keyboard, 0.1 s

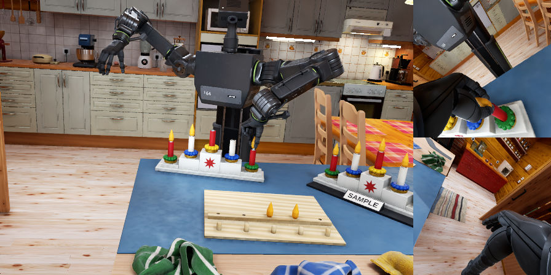R -334 144 1372, 0 100 0, -42 0 -91, 81, tips 13 -10 103, 18 89 104, 3 90 105, -11 90 102, -24 88 86. L 192 351 1238, 3 100 8, 26 7 -96, 10, tips 15 -27 105, 20 -50 106, 5 -50 104, -8 -36 47, -18 -35 43. Base. Camera 480, 2 26 96, 100 -7 0

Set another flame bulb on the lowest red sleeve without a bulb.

L> x10
